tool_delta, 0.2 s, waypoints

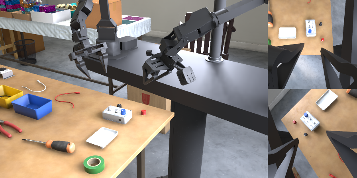R -150 424 1036, 35 87 -36, -83 11 -54, 66. L 48 395 886, -41 85 33, 69 5 72, 40. Camera 586, -1 43 90, 100 2 0

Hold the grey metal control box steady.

R506500524507502487500 L512487520496498507500
